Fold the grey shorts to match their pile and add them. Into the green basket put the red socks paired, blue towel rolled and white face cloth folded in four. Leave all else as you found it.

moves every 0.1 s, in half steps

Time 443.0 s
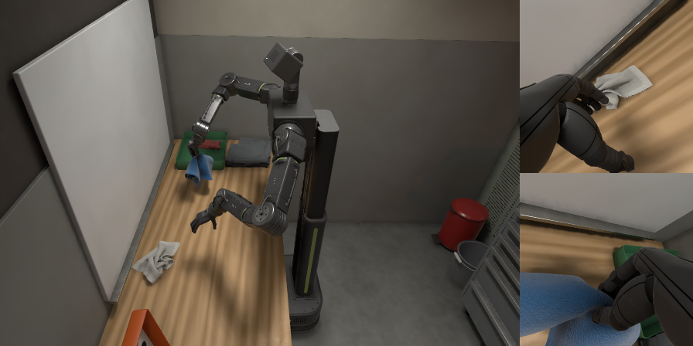C536 R420755632515598486426520564006t508521605i518540605m503540606r489539602l477574592e466672682 L448767516500600500600500507070t512502604i518419606m503419605r489419602l477420589e515698461

B508462519
Rt510545476 B505478512
hold
hold
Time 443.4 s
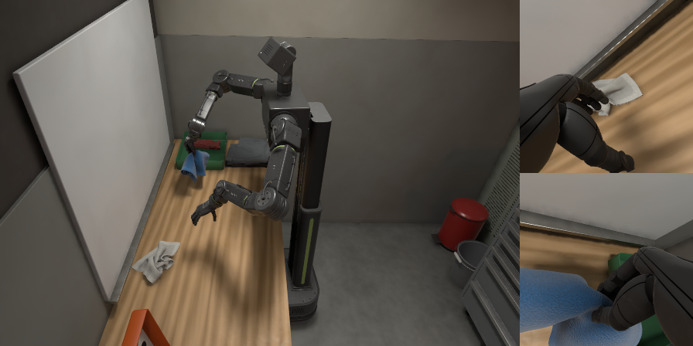C536 R415756640516598486424521561006t508521605i518540605m503540606r489539602l477574592e458672689 L447767525500600500599500511070t512502604i518419606m503419605r489419602l477420589e517697470

hold
hold
hold
hold
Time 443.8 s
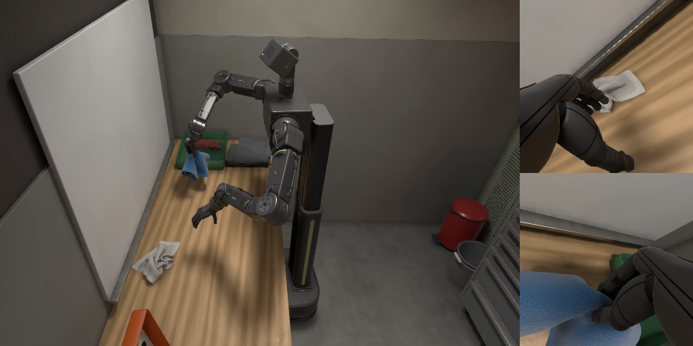C536 R415755637516598487424520561006t508521605i518540605m503540606r489539602l477574592e459672689 L448767522500600501599500511070t512502604i518419606m503419605r489419602l477420589e517697470

hold
hold
hold
hold
